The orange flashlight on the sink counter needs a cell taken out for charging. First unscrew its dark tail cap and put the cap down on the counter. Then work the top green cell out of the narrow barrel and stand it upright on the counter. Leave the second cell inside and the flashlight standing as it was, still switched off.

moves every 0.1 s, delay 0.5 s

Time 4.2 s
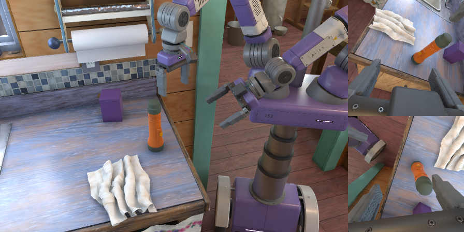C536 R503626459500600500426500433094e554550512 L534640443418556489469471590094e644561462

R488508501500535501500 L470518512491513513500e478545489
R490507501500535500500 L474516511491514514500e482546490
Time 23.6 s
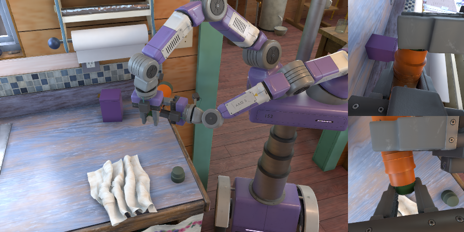C536 R484659457504599514597500475032e532571496 L484654478408500538500400500043e605620467

R481507513500501500500 L503499511491500502500
R474510526499506501500 L501500504485500503500
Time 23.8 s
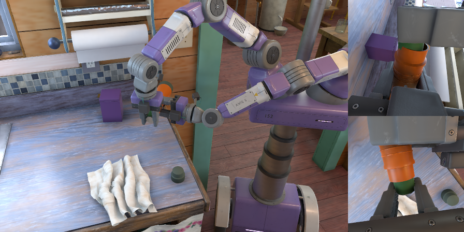C536 R484659456504599514597500475032e532571495 L484654480408500538500400500043e605620467

R469512533498513501500 L500500497480500505500
R466513536497521501500 L499499491479499506500
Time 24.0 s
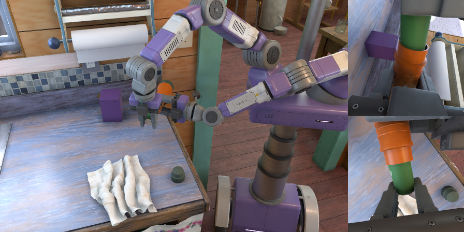C536 R483659453504599514597500475032e531573493 L485654482408500538500400500043e606619465

R466516535496526502500 L498499489479499506500
R469523532496528503500 L498500487479500505500
